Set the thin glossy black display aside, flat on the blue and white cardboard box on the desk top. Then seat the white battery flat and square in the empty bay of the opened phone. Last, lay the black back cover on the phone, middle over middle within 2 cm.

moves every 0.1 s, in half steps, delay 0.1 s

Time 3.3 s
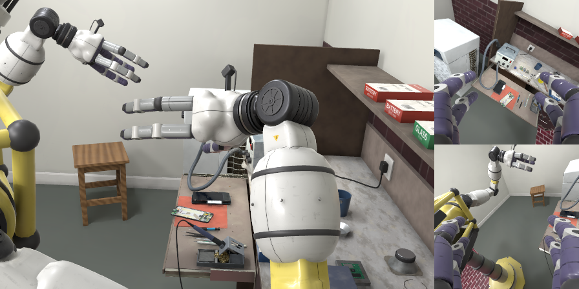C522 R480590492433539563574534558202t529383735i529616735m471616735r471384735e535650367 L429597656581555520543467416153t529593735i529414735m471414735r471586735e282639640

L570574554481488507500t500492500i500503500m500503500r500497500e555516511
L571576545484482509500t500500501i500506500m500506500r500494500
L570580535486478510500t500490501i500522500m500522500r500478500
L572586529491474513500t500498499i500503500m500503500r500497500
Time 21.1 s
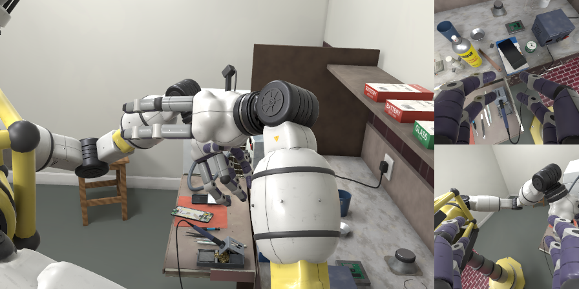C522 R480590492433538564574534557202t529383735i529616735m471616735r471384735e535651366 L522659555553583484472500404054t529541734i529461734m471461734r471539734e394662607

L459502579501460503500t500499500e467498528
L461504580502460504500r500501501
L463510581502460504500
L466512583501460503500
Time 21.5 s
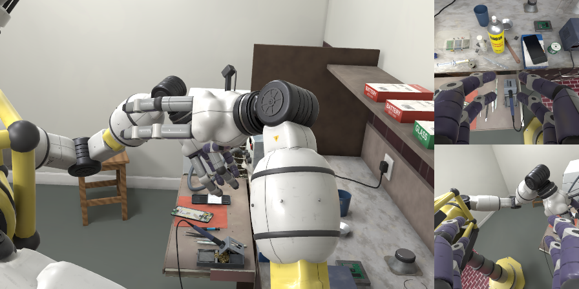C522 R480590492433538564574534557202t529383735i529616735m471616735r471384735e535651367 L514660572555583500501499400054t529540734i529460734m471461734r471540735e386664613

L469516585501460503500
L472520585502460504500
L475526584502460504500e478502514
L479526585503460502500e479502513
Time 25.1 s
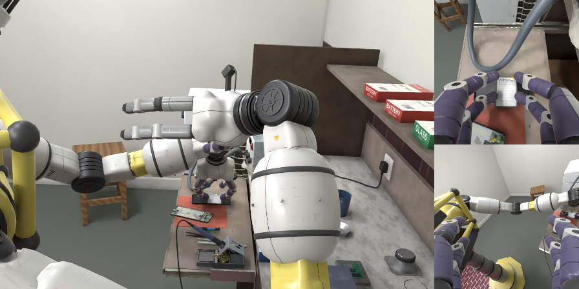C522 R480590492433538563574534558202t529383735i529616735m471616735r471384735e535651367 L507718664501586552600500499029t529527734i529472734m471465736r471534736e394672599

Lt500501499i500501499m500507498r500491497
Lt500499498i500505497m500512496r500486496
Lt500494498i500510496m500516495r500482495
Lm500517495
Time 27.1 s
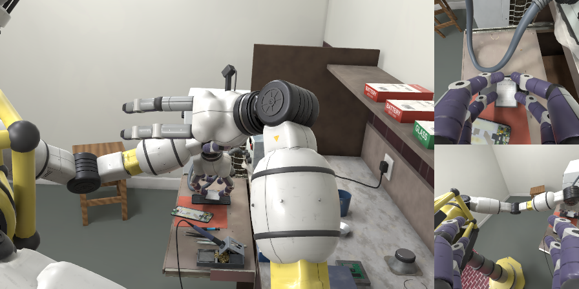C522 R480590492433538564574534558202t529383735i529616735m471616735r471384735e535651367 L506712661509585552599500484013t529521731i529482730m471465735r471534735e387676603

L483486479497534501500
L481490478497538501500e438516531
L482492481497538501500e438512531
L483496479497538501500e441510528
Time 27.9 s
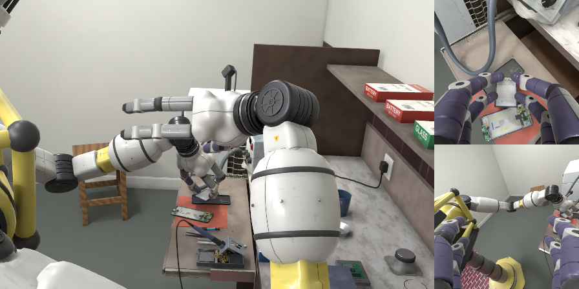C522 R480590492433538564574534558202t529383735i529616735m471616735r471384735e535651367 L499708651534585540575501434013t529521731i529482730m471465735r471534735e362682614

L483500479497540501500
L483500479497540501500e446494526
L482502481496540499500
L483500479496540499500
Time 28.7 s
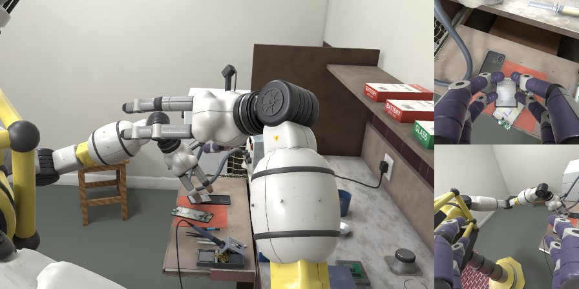C522 R480590492433538564574534557202t529383735i529616735m471616735r471384735e535651367 L493708642549586515528501404013t529521731i529482730m471465735r471534735e342680623

L483506479497540498500
L481508478496540499500
L482510481497540501500e470484516
L483512482497538501500
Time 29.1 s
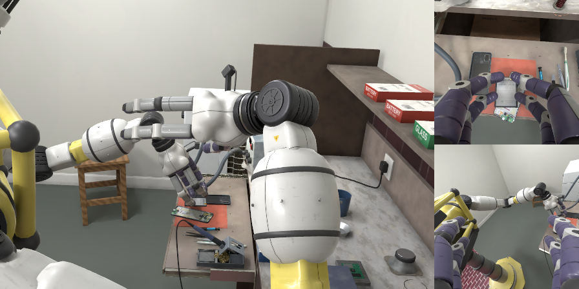C522 R480590492433538564574534558202t529383735i529616735m471616735r471384735e535651367 L489710637552585500499501400013t529521731i529482730m471465735r471534735e335678626

L484514484498536499500
L486518486497532498500
L488520489498526499500
L493518493498522499500
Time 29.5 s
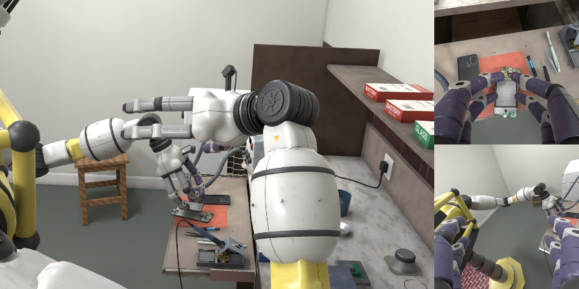C522 R480590492433538563574534558202t529383735i529616735m471616735r471384735e535651367 L486713633551585488476501403013t529521731i529482730m471465735r471534735e331677627

L496516495497516501500
L498514499497510501500
L498508499500506500500
L500502500
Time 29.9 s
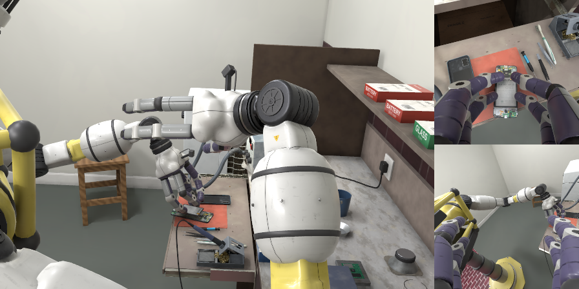C522 R480590492433538563574534558202t529383735i529616735m471616735r471384735e535651367 L485716632550585482467500406013t529521731i529482730m471465735r471534735e331677627

hold
L500500500
hold
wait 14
L500502500497500501500
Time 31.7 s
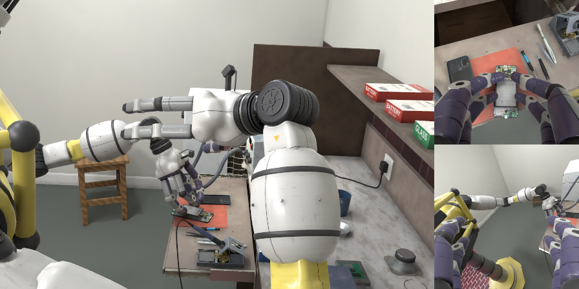C522 R480590492433538563574534558202t529383735i529616735m471616735r471384735e535651367 L485716632550585482467500406013t529521731i529482730m471465735r471534735e331677627

L500504500494500501500
L500506500493500503500
L500506500
L500508500496500502500
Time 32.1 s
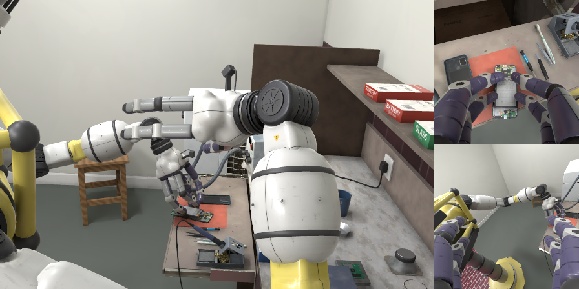C522 R480590492433538563574534558202t529383735i529616735m471616735r471384735e535651367 L485717632549585479467496406013t529521731i529482730m471465735r471534735e332677627

L498508499
L500506500
L500504500
L500504500
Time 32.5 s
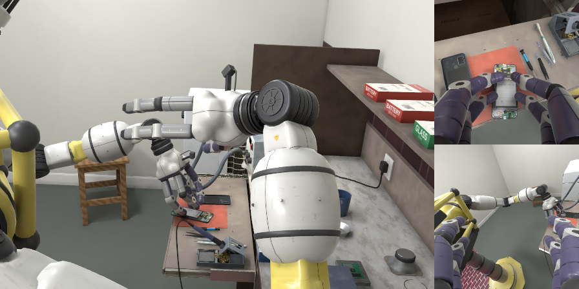C522 R480590492433538563574534558202t529383735i529616735m471616735r471384735e535651367 L485719632549585478467495406013t529521731i529482730m471465735r471534735e333677626

L500504500
L500504500
L500500500
hold
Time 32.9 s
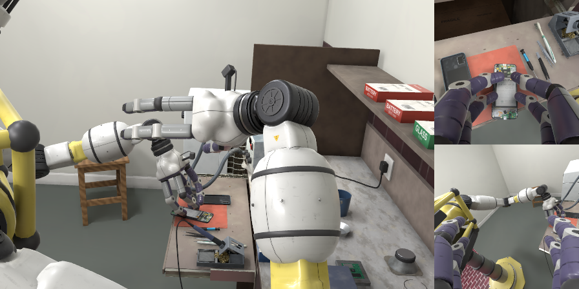C522 R480590492433538563574534558202t529383735i529616735m471616735r471384735e535651367 L485719632549585478467495406013t529521731i529482730m471465735r471534735e333677626

hold
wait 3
L500498500
L501498503
hold
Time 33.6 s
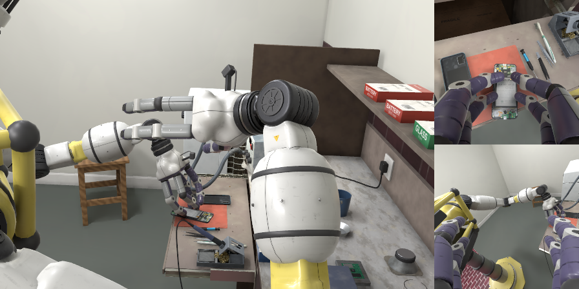C522 R480590492433538563574534558202t529383735i529616735m471616735r471384735e535651367 L485719632549585478467495406013t529521731i529482730m471465735r471534735e333677626

L502498504
L502498504
L501500503
L498502499506500499500
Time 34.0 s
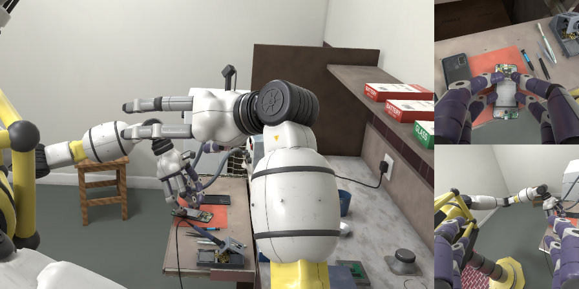C522 R480590492433538563574534558202t529383735i529616735m471616735r471384735e535651367 L486719633549585478467495406013t529521731i529482730m471465735r471534735e333677627

L498504496509500497500
L498502496508500496500
hold
L500500500500500500500
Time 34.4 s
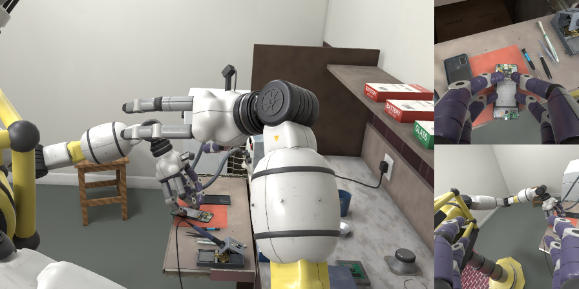C522 R480590492433538563574534558202t529383735i529616735m471616735r471384735e535651367 L485719632550585482467500406013t529521731i529482730m471465735r471534735e331678626

hold
hold
hold
hold
hold
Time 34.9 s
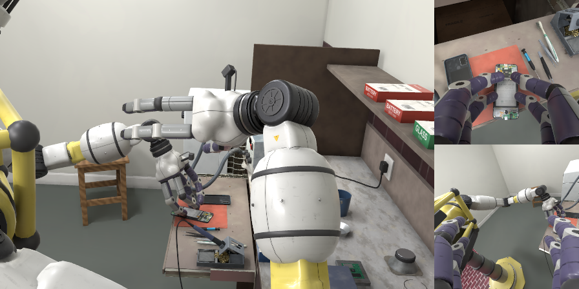C522 R480590492433538563574534558202t529383735i529616735m471616735r471384735e535651367 L485719632550585482467500406013t529521731i529482730m471465735r471534735e331678626

Lt500501500i500499500m500515495r500484495
Lt500508502i500491503m500508497r500492497
Lt500516503i500481504m500498499r500502499
Lt500517502i500480503m500495499r500507499
Li500486502m500494500r500508500
Lr500505500
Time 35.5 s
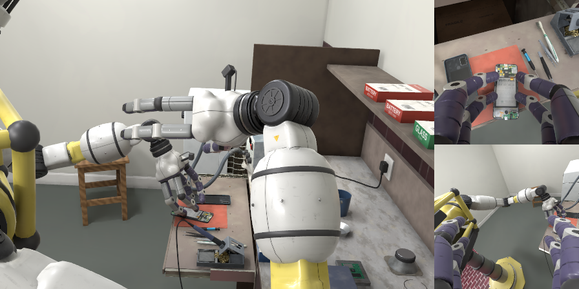C522 R480590492433538563574534558202t529383735i529616735m471616735r471384735e535651367 L485719632550585482467500406050t529539734i529463734m471462734r471538734e331678626

Lm500498500
hold
L500498500
L500492500
L502480501500498500500
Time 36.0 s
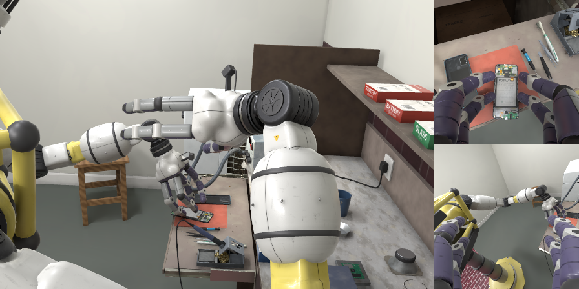C522 R480590492433538563574534558202t529383735i529616735m471616735r471384735e535651367 L485719632550585482467500406055t529541734i529460735m471459735r471541734e331677626

L506468506500490500500
L511466509500482500500t500511501i500488500m500489500r500511500
L515470513500472500500t500523501i500476500m500477500r500523500
L520478513499464502500t500532500i500467500m500468500r500533500
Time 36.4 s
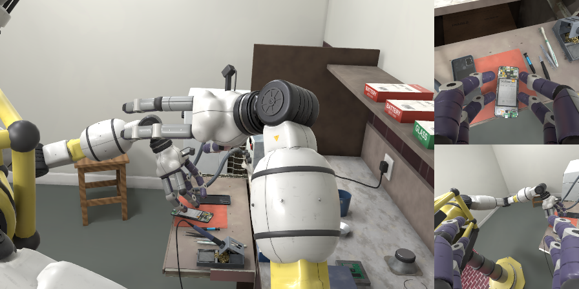C522 R480590492433538563574534558202t529383735i529616735m471616735r471384735e535651367 L487713634552585487476500403069t529548735i529453735m471453735r471547735e333676627

L522484514499462502500t500535500i500464500m500464500r500536500
L522488514502462501500t500524499i500474499m500474499r500526499
L518492517502460501500m500486499r500514499
L518494517502460501500
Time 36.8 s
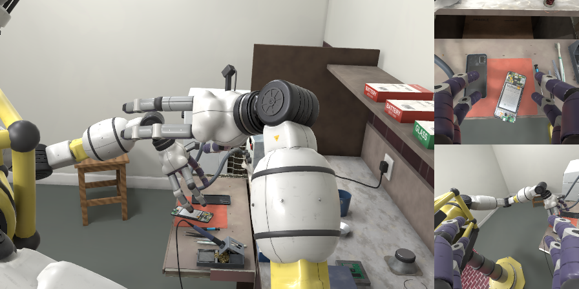C522 R480590492433538563574534558202t529383735i529616735m471616735r471384735e535651367 L491709638552585501504498400148t529587735i529413735m471414735r471586735e338678625

L519494515502460501500t500501500i500499500
L517496514502460501500
L517496514502460501500
L518498517502460501500
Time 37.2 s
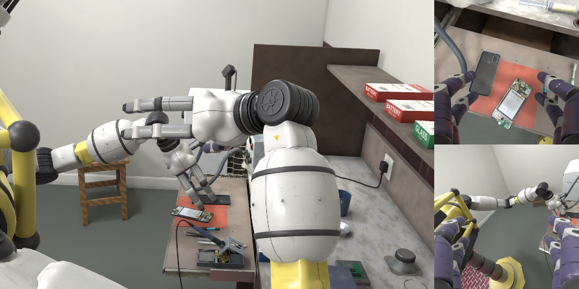C522 R480590492433539563574534558202t529383735i529616735m471616735r471384735e535650367 L495708642549586515533498406152t529589734i529411734m471411734r471589734e345681621

L519498515502460501500e547502483
L517498514503460502500e549500485
L516498516503460502500
L516500516503462502500
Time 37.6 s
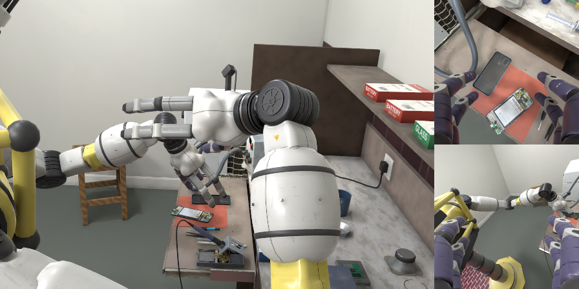C522 R480590492433539563574534558202t529383735i529616735m471616735r471384735e535651367 L498708646542586529560498420152t529589734i529411735m471411734r471589734e355681617

L515500517502460501500
L514500519501460503500
L514500519501460503500
L514502522503460502500e559486480
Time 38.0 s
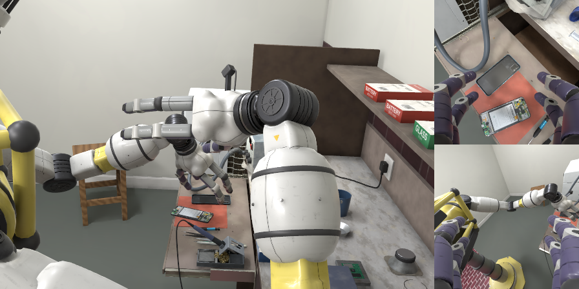C522 R480590492433539563574534558202t529383735i529616735m471616735r471384735e535650367 L501708650531587539580497440152t529589734i529411735m471411734r471589734e367681612

L512504522503460502500
L512502525503462502500
L512506525502462501500
L509506530503462502500
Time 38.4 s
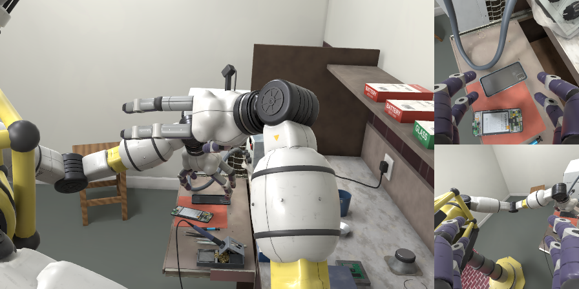C522 R480590492433539563574534558202t529383735i529616735m471616735r471384735e535650367 L503708656518587546594498467152t529589734i529411735m471411734r471589734e380677607

L507508533503462502500
L507508533502466501500e548472486
L503512531502472501500
L498510528504478501500
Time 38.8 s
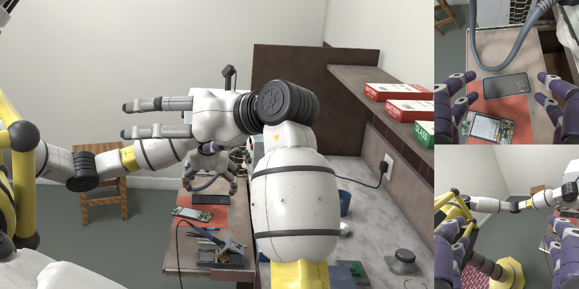C522 R480590492433539563574534558202t529383735i529616735m471616735r471384735e535650367 L504710663504587548600499493152t529589734i529411735m471411734r471589734e390672603

L497508522503484499500
L499506516503490499500
hold
hold
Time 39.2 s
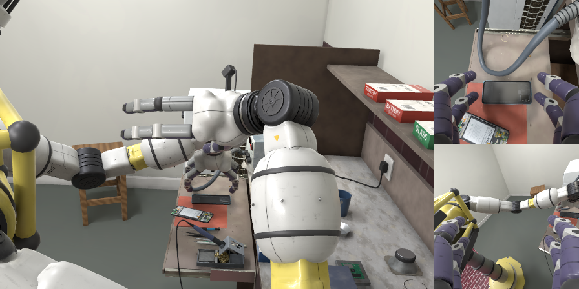C522 R480590492433539563574534558202t529383735i529616735m471616735r471384735e535651367 L503712667498587549600500505152t529589734i529411735m471411734r471589734e394670602

hold
L500500500
L499506502
L501520503500502500500
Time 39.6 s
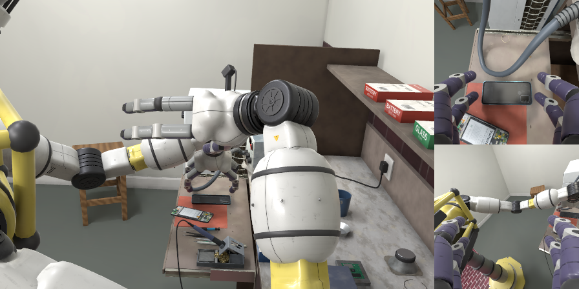C522 R480590492433538563574534558202t529383735i529616735m471616735r471384735e535651367 L503712667498587550600499504152t529589734i529411735m471411734r471589734e393670602

L501530503
L499532502
L500526500
L500520500500502500500
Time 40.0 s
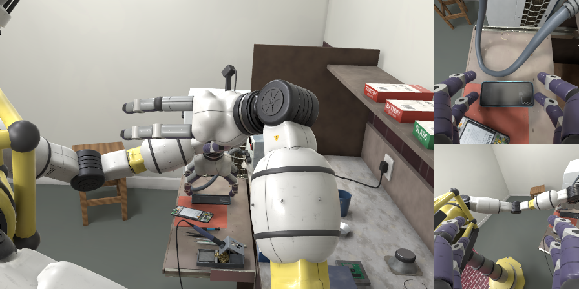C522 R480590492433538563574534558202t529383735i529616735m471616735r471384735e535651367 L503718668498587550600500503152t529589734i529411735m471411734r471589734e392672601

L502514501t500488500i500511500m500511500r500488500
L500508500t500487500i500512500m500513500r500487500e501508491
Lt500490500i500512500m500513500r500487500e500506493
Lt500496500i500512500m500501500r500501500
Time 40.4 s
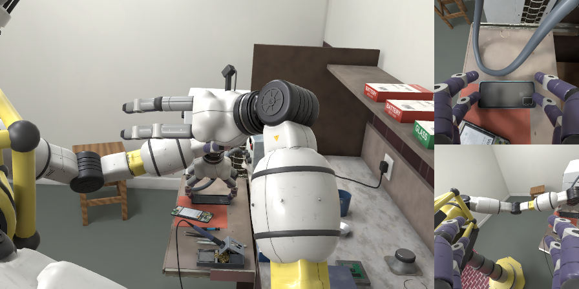C522 R480590492433538563574534558202t529383735i529616735m471616735r471384735e535650367 L503720668499587550600500503130t529577734i529421734m471420734r471580734e392674600

L499502502t500497500i500512500
Lt500495500i500512500
Lt500493500i500511500
Lt500493500i500505500
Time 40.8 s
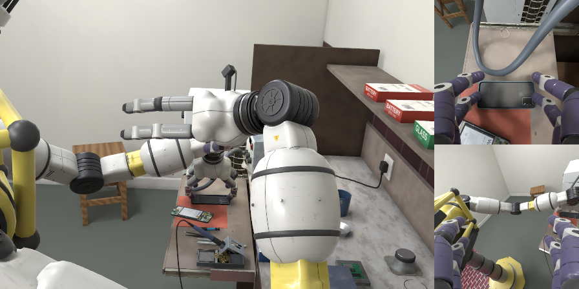C522 R480590492433538563574534558202t529383735i529616735m471616735r471384735e535651367 L503720668499587550600500503110t529572734i529436734m471420734r471581734e392674600

Lt500490500i500504500
Lt500499500m500504500r500496500
Lt500498500i500508500m500510501r500490501
Lt500495499i500513498m500516500r500484500
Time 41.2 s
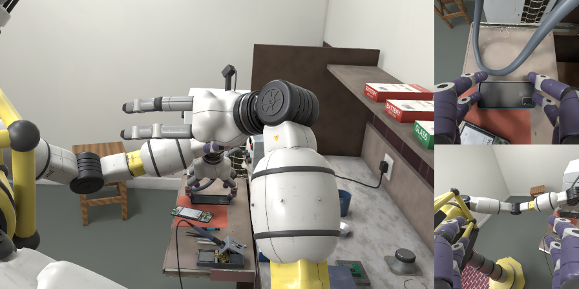C522 R480590492433538563574534558202t529383735i529616735m471616735r471384735e535651367 L503720668499587550600500503098t529565734i529441735m471420734r471581734e392674600

Lt500492499i500514498m500519500r500481500
hold
hold
hold
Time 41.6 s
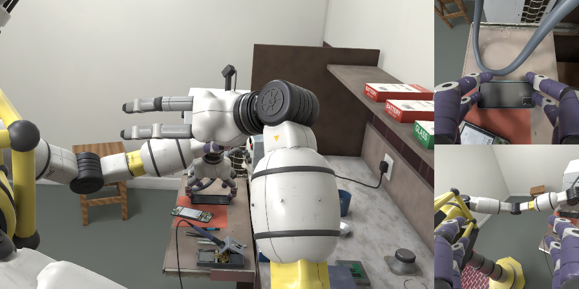C522 R480590492433538563574534558202t529383735i529616735m471616735r471384735e535651367 L503720668499587550600500503076t529557733i529456733m471420734r471581734e392674600

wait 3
L499490497
L498476492
L493464481500504500500
L488460471500510500500
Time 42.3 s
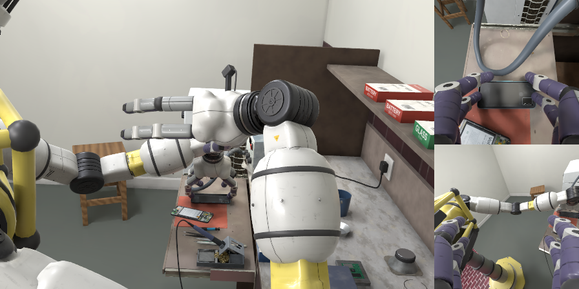C522 R480590492433538563574534558202t529383735i529616735m471616735r471384735e535651367 L503717667499587550600500502075t529557733i529456733m471420734r471581734e391674600

L475464454500516500500
L467470442499522502500e451532513
L457482431499526502500e441538513
L455494424498528503500e438540509
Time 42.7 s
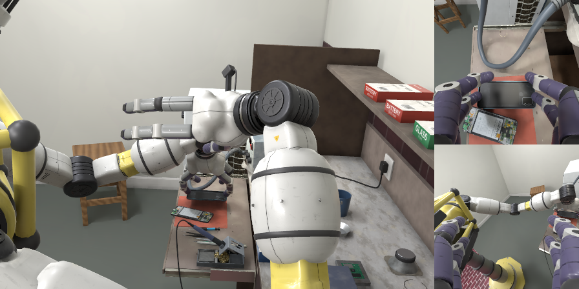C522 R480590492433538564574534558202t529383735i529616735m471616735r471384735e535651366 L498710656507586550599499488075t529557733i529456733m471420734r471581734e380681603

L459508429498524503500e445538504
L464514439498520503500
L472520452497514505500
L480526462497510505500
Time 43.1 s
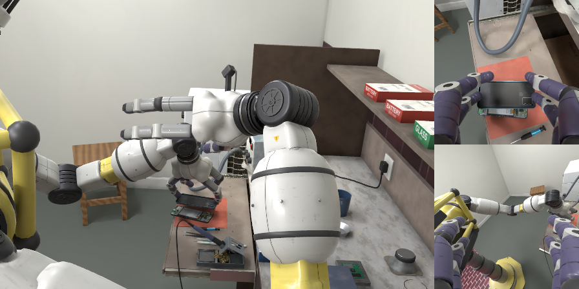C522 R480590492433538564574534558202t529383735i529616735m471616735r471384735e535651367 L489711642517585549595499470075t529557733i529456733m471420734r471581734e368690603

L489526473
L494522484
L498512492
L499506497
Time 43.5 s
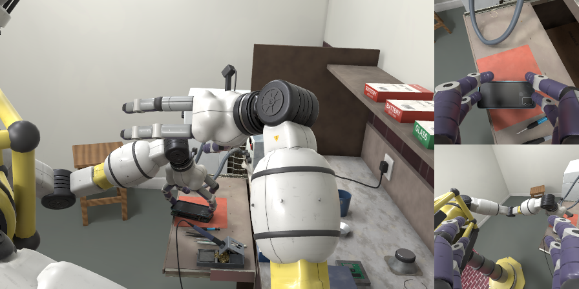C522 R480590492433538563574534558202t529383735i529616735m471616735r471384735e535651367 L487716637517586548594500467075t529557733i529456733m471420734r471581734e366693602

hold
hold
hold
hold
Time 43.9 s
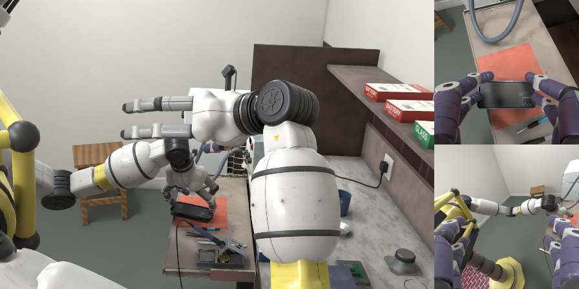C522 R480590492433538563574534558202t529383735i529616735m471616735r471384735e535651367 L487716636516586547595500467075t529557733i529456733m471420734r471581734e366692602

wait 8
L500504500
L500508500
L500510500
L500508500
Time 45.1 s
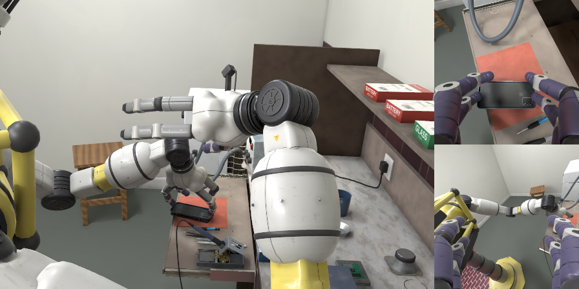C522 R480590492433538563574534558202t529383735i529616735m471616735r471384735e535651367 L487717637516587547595500467075t529557733i529456733m471420734r471581734e366693601

L500506500
L500504500
L500504500
L500504500
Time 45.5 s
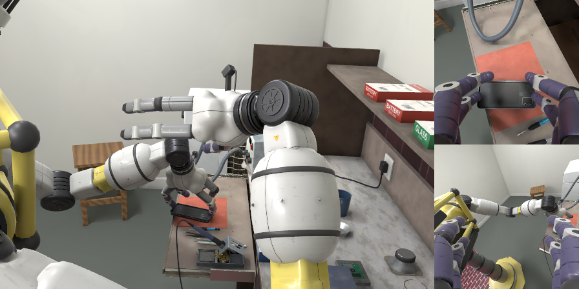C522 R480590492433538563574534558202t529383735i529616735m471616735r471384735e535651367 L487718637516586548595500467075t529557733i529456733m471420734r471581734e365693601

L500500500
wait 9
Lt500501500i500499500m500518500r500482500
Lt500510502i500486503m500510501r500490501
Lt500525502i500465503m500497501r500502501
Lt500530500i500458501m500490500r500509500
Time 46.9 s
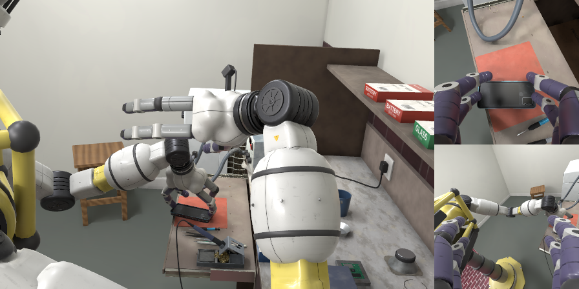C522 R480590492433538563574534558202t529383735i529616735m471616735r471384735e535651367 L487718637516587547595500467104t529570735i529440736m471420735r471580735e365693601

Lm500488499r500511499
Lt500509499i500485498m500490499r500511499
Li500495499m500497500r500504500
Lr500500501
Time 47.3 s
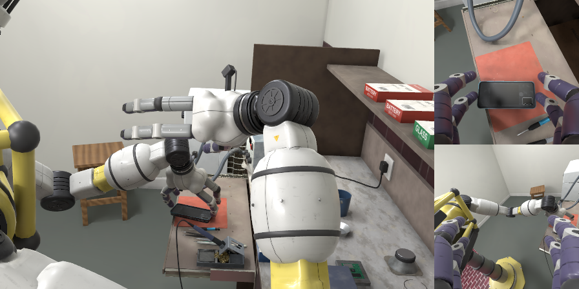C522 R480590492433538563574534558202t529383735i529616735m471616735r471384735e535651367 L487718637516587547595500467154t529590734i529410734m471408734r471592734e365693601

Lm500501500r500498500
hold
L500498500
L500492500
L498482499500502500500
